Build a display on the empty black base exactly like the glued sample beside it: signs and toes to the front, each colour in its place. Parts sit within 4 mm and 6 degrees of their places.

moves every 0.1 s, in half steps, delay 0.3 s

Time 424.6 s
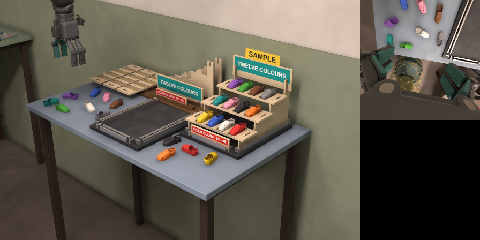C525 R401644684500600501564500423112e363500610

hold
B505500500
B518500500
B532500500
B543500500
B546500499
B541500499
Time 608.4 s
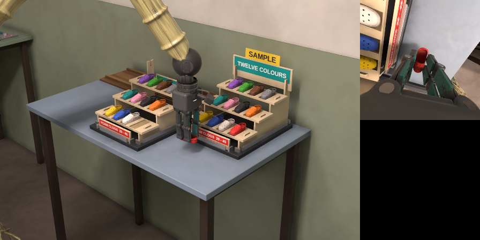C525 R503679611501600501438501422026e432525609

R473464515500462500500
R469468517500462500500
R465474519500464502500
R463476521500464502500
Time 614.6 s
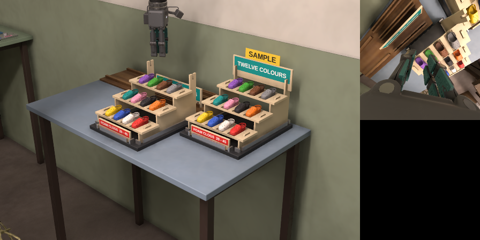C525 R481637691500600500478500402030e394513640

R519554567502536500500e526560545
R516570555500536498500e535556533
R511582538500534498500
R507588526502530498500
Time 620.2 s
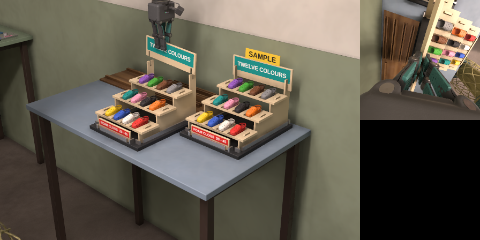C525 R483632689500600500429501430005e389513644

hold
R498498502494498496500
R496498502490496492500
R494498502492496492500
R496498500496498496500e494498500
R500498498498500498500e509494486
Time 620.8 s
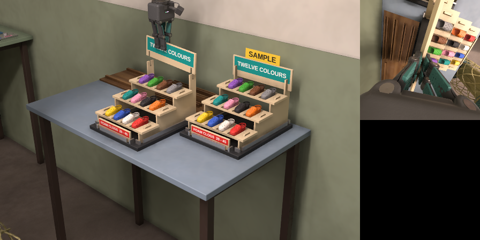C525 R483632689501600500429501430005e388513645

Re513494484
hold
hold
hold
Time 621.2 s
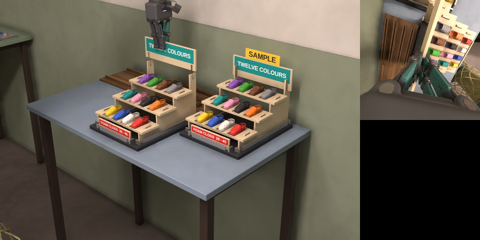C525 R482632689505600495431500428005e386513646

hold
hold
hold
hold
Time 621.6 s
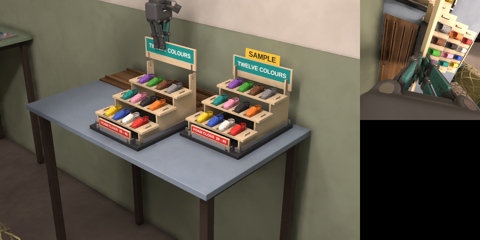C525 R482632690505600495431500428005e387512645

R500502502
R502504502
R502506502
R502506502
R502506502
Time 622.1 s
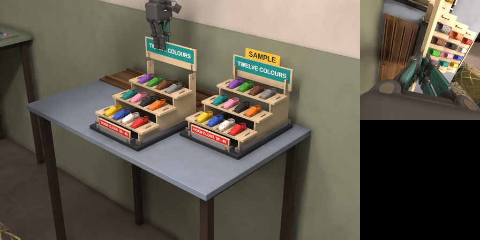C525 R482632689505600495431500428005e387512645

R502506502
R500506500
R500506500
R500506500
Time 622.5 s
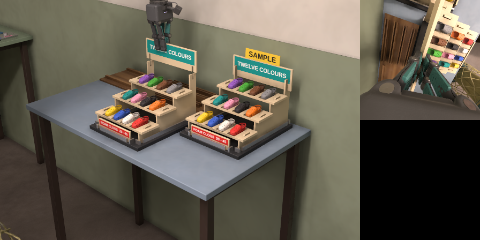C525 R483633690505600495431500428005e388513646

R500506500
R498506500
R498508500
hold
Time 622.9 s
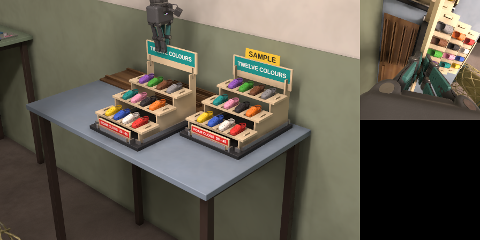C525 R483635690505600495431500428005e389514646

R500510500
hold
hold
R500502500
R500496500
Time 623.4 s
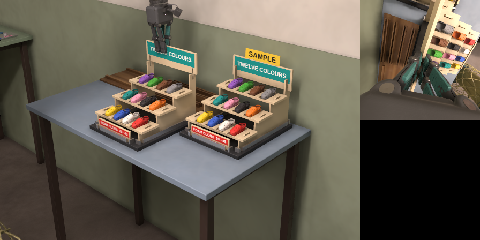C525 R483635690506600495430501428005e389514646

R500490502
R498488502
hold
R498500500
R500504500
